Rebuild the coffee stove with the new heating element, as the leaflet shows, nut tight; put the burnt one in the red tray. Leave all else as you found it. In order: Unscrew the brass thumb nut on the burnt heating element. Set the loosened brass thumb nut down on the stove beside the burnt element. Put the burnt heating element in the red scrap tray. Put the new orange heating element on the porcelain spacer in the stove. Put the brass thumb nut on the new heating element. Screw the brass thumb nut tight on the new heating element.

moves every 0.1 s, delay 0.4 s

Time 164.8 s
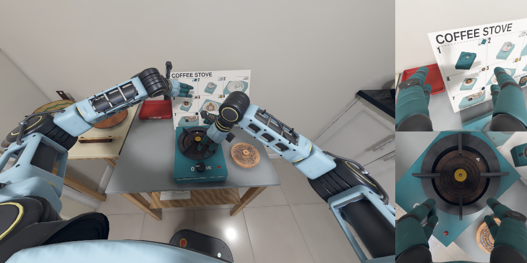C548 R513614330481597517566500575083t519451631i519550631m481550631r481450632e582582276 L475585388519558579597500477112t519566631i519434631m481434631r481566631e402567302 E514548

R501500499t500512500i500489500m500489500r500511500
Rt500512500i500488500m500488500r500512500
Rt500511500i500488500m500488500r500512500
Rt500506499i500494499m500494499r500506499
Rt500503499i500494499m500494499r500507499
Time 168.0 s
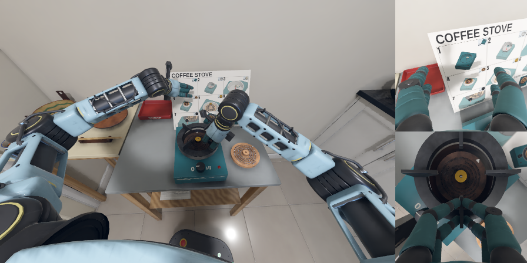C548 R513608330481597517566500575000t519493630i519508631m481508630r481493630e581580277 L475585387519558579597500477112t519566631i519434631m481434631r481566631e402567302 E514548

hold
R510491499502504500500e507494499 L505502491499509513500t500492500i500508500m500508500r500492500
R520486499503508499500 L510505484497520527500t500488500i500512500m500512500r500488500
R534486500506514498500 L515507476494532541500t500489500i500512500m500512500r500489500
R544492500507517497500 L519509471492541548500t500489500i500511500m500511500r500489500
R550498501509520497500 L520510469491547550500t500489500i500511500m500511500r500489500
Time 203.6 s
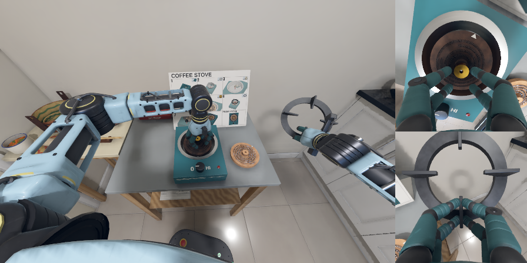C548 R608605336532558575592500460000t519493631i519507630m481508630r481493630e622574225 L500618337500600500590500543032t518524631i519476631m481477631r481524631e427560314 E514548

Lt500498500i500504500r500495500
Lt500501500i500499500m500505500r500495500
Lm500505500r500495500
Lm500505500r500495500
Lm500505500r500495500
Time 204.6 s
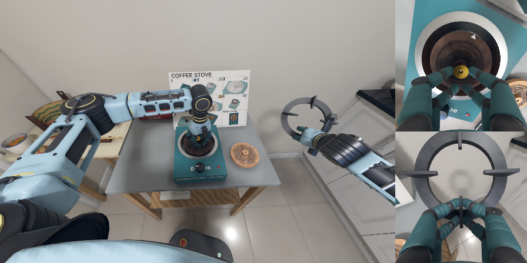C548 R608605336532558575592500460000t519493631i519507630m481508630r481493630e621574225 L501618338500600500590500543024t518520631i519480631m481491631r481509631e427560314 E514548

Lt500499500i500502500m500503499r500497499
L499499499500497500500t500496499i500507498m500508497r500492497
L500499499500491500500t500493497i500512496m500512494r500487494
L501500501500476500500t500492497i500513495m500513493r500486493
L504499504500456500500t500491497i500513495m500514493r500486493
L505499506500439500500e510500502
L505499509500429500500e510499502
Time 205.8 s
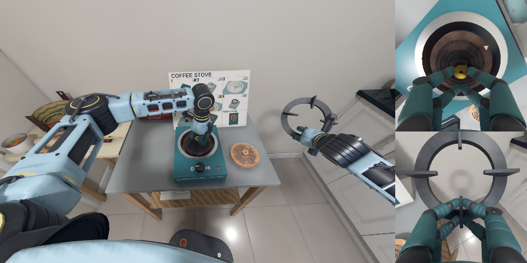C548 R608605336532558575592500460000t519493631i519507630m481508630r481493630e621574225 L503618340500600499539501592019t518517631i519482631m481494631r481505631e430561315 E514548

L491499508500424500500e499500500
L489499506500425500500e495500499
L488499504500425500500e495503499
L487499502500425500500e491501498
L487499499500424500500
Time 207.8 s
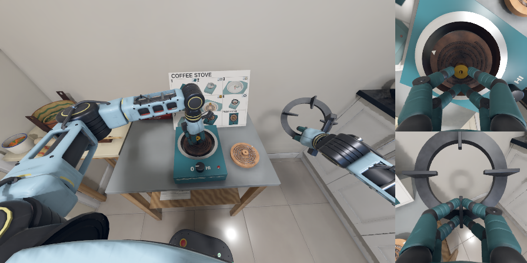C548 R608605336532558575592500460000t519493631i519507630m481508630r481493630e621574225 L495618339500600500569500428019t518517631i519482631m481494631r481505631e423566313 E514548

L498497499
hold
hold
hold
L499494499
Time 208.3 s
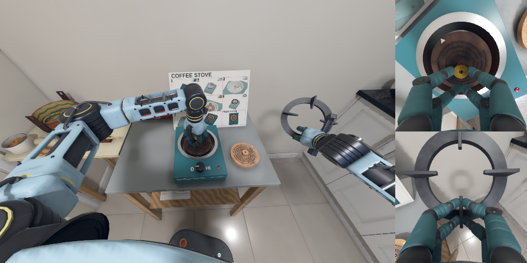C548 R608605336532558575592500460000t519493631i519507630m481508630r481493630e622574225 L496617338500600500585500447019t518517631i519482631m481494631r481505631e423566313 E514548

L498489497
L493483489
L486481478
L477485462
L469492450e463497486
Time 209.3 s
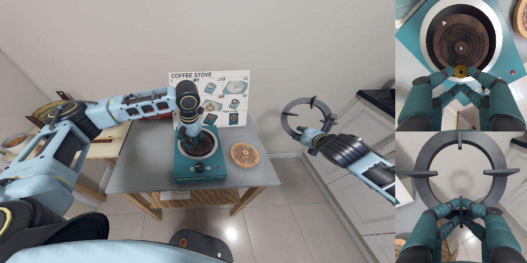C548 R608605336532558575592500460000t519493631i519507630m481508630r481493630e621574225 L489610326501600501585500447019t518517631i519482631m481494631r481505631e412564309 E514548

L491530486
L497520494499501500500
hold
R499498499 L499503498
hold
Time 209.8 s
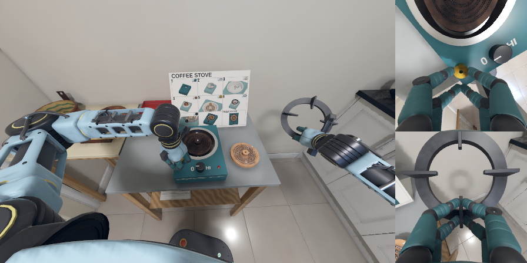C548 R608605336533558575591500459000t519493631i519507630m481508630r481493630e622575226 L478618308500600501585500447019t518517631i519482631m481494631r481505631e401567302 E514548

hold
L499501499499500501500t500494498i500510497m500510496r500489495
Lt500498499i500503499m500503498r500496498
L499500499498500501500t500501500i500499500m500499500r500501500
L499498499498500501500t500503500i500497500m500497500r500503500
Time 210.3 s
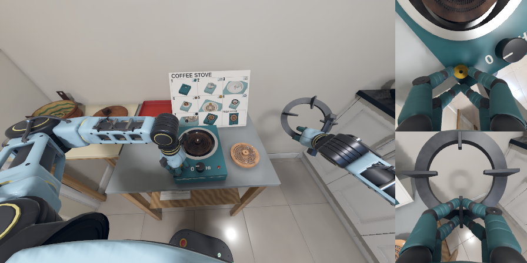C548 R608605337533558575591500459000t519493631i519507630m481508630r481493630e621575226 L478621307500600500584500446019t518517631i519482631m481494631r481505631e401567302 E514548

L499485499498500501500t500505500i500495500m500496500r500505500
L500470500500500500500t500512500i500488500m500483500r500519500
L504461506504500497500t500508500i500491500m500483500
L508462513510500494500t500502500i500497500
L513474522514500491500i500502500
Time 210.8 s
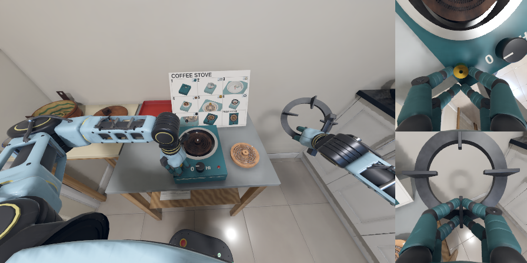C548 R608605337533558575591500459000t519493631i519507630m481508630r481493630e622575226 L478620307499600497584499446025t518520631i519479631m481491631r481508631e402567302 E514548

L516486528517500490500
L519495533519500488500
L519499534519500488500
L519500533520500487500e496502497
L518500532520500487500
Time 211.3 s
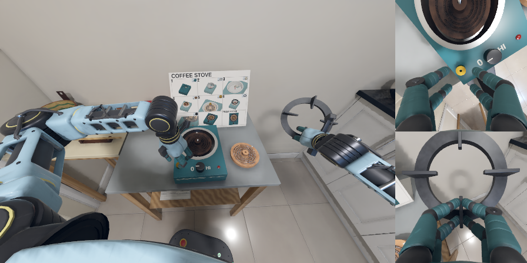C548 R608605337533558575591500459000t519493631i519507630m481508630r481493630e621575226 L482608314507599510584500446037t518526631i519473631m481474631r481525631e402563303 E514548

L518500531520500487500
L517500529520500487500
L516500527520500487500
L515500526521500488500
L514501523520500488500
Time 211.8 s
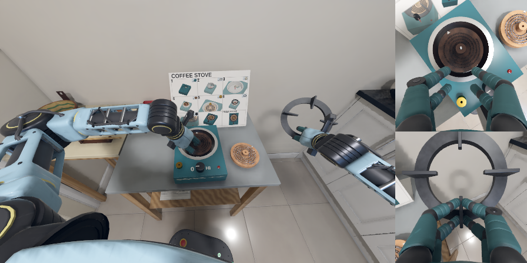C548 R608605337533558575591500459000t519493631i519507630m481508630r481493630e621575226 L490608328523590536584500446036t518526631i519474631m481474631r481526631e401564302 E514548

L513501520520501488500
L510504516517501489500
L507507511514501491500
L504507505
hold
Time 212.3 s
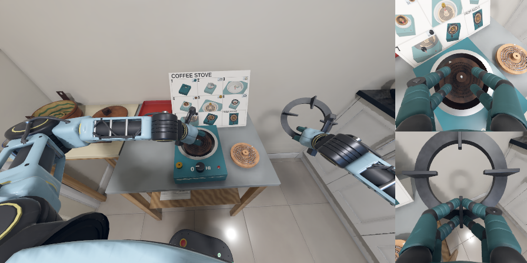C548 R608606336533558575591500459000t519493631i519507630m481508630r481493630e621575226 L497607340537572558584500446036t518526631i519474631m481474631r481526631e400569301 E514548

L500501500
hold
hold
hold
L499513499e502504500
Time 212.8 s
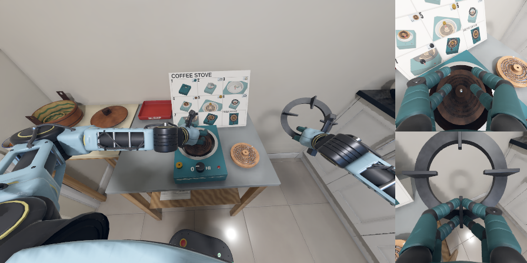C548 R608605337533558575591500459000t519493631i519507630m481508630r481493630e622575226 L500609343543562566584500446036t518526631i519474631m481474631r481526631e400572299 E514548

L499525499500499500500e503510499
L499530499e503515497
L499525499e502517495
L499516498
hold
hold
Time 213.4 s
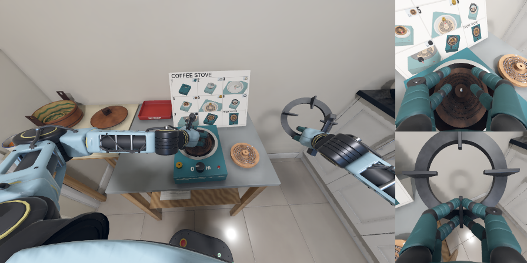C548 R608605337533558575591500459000t519493631i519507630m481508630r481493630e621575226 L500615344542562566584500446036t518526631i519474631m481474631r481526631e400575299 E514548

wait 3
L500500499t500496500i500505500m500505500r500495500
hold
L500500499501500499500t500496500m500505500r500495500
L499500499t500496500i500505500m500505500r500494500
Lt500496500m500505500r500494500
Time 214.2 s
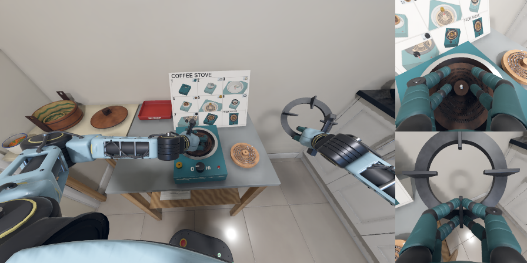C548 R608605337533558575591500459000t519493631i519507630m481508630r481493630e621575226 L500619343542562566584500446036t518526631i519474631m481474631r481526631e400578298 E514548

Lt500496500i500504500m500505500r500494500
Lt500496500i500504500m500500499r500499499
Lt500496500i500504500m500500499
Lt500496500i500504500r500500499
Lt500496500i500504500
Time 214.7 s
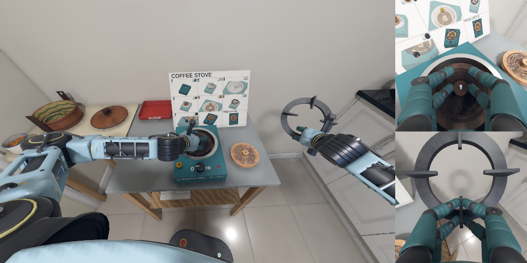C548 R608605337533558575591500459000t519493631i519507630m481508630r481493630e622575226 L500619343543561567584500446022t518519631i519481631m481479632r481520632e400578298 E514548

Lt500496500i500504500
Lt500496500i500504500
Lt500496500i500504500
Lt500496500i500504500
Lt500496500i500504500
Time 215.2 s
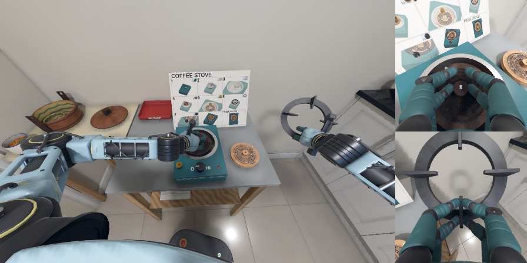C548 R608605337533558575591500459000t519493631i519507630m481508630r481493630e621575226 L500619343543561567584500446010t518513631i519486631m481479631r481520631e400578298 E514548

Lt500496500i500504500
Lt500498500
Lt500495497i500509496m500510497r500490497
Lt500488493i500520489m500522492r500478491
Lt500481488i500530479m500533484r500467483
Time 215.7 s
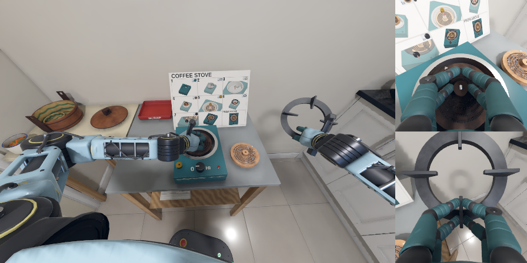C548 R608605337533558575591500459000t519493631i519507630m481508630r481493630e621575226 L500619343543561567584500446000t518506631i519492631m481479631r481520631e400578298 E514548

Lt500481488i500530479m500533483r500467482
Li500529479
hold
hold
hold
L499488499
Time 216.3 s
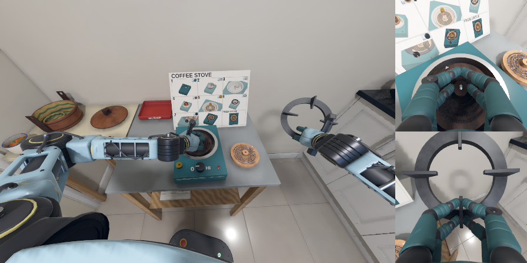C548 R608605337533558575591500459000t519493631i519507630m481508630r481493630e622575226 L500619343543561567584500446000t518504629i519494630m481481630r481517630e400578298 E514548

L499477499
L500466499
L500463498
L500462498
L499464499
L499474499e501487505
Le499492503
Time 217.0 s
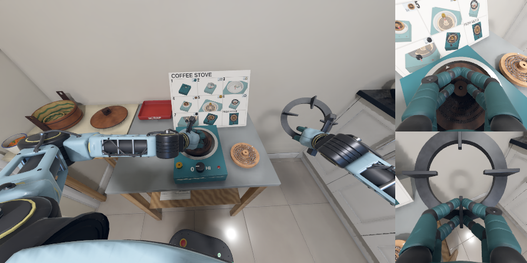C548 R608605336533558575591500459000t519493631i519507630m481508630r481493630e622574225 L500613343543561567584500446000t518504629i519494630m481481630r481517630e400575298 E514548

hold
hold
hold
hold
hold
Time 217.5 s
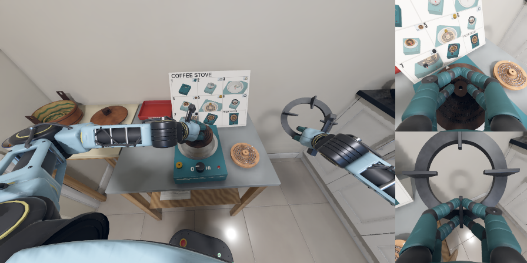C548 R608605336533558575591500459000t519493631i519507630m481508630r481493630e621575225 L500602343543561567584500446000t518504629i519494630m481481630r481517630e400571300 E514548

hold
hold
hold
L489499504500496500500
Rt499530481 L478498510500492501500
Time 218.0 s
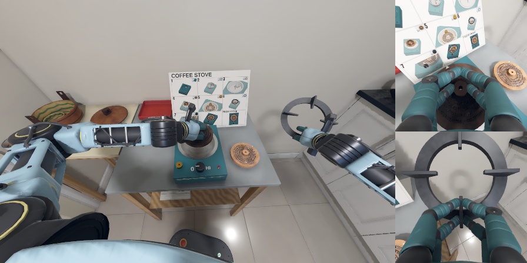C548 R608605336533558575591500459000t519493631i519507630m481508630r481493630e622574225 L500602343543561567584500446000t518504629i519494630m481481630r481517630e400571300 E514548

L465498516500487501500
L457498519500485500500
L450499520500483500500
L446499519500482500500
L441498518500482500500e478485478
L437499517500483501500
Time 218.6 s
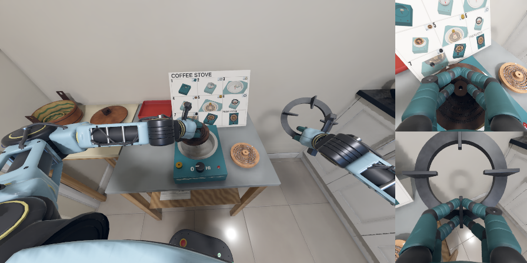C548 R608605336533558575591500459000t518493631i519507630m481508630r481493630e621574225 L493602347536561570589500454000t518504629i519494630m481481630r481517630e396570297 E514548

L434498515500483501500
L434498514500484501500
L442498524500487500500
L453498538500490500500
L465498552500492500500
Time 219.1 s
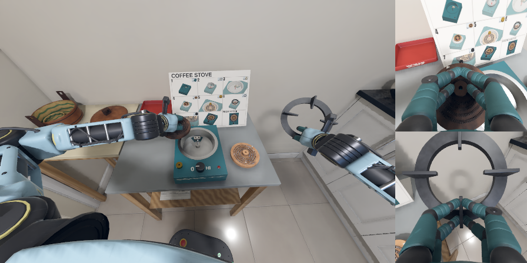C548 R608605336533558575591500459000t518493631i519507630m481508630r481493630e622574225 L469602356518561577597500477000t518504629i519494630m481481630r481517630e386565286 E514548

L474498560500494500500
L479498564500495500500
L480497565500495500500e522506530
L480497565501495501500e525506531
L480497565501495501500
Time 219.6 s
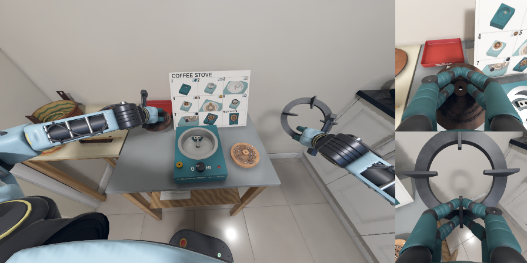C548 R608605337533558575591500459000t518492631i519507630m481508630r481493630e622575226 L449602370506562578600500493000t518504629i519494630m481481630r481517630e384563284 E514548

L481498565501496500500
L481501564501496500500
L483514557501496500500
L486529547
L491539530501497501500
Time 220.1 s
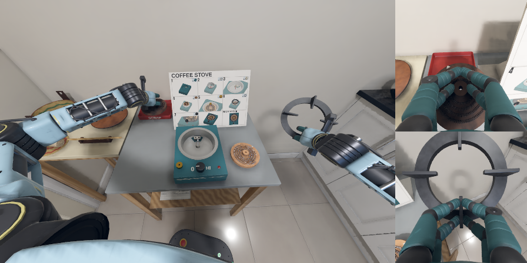C548 R608605336533558575591500459000t518492631i519507630m481508630r481493630e622574225 L440602398500562578600500500000t518504629i519494630m481481630r481517630e394566295 E514548

L496540515
L500527504
L501514499501500500500
hold
hold
